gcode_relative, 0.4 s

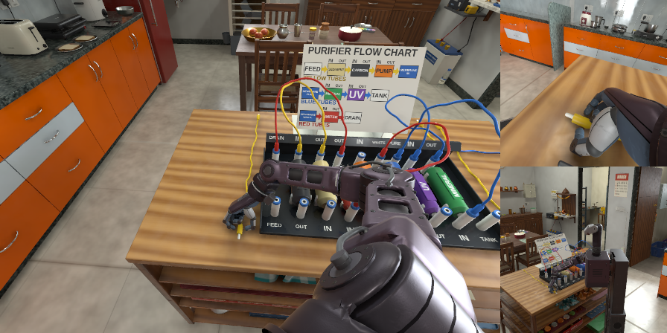R 382 -251 2, -40 31 -87, 73 68 -9, 15, tips 14 20 90, 14 58 91, 5 37 62, -8 34 55, -18 33 50. Base. Head -41 46. Camera 112 -56 609, 53 -45 -72, -65 -76 0

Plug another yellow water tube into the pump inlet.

G91 G1 X-0.9 Y0.2 Z-2.4 A0.0 B0.0 C0.0 S11.0
M100 (thumb) 0.0 3.8 0.0
M100 (index) 0.0 -4.9 -0.1
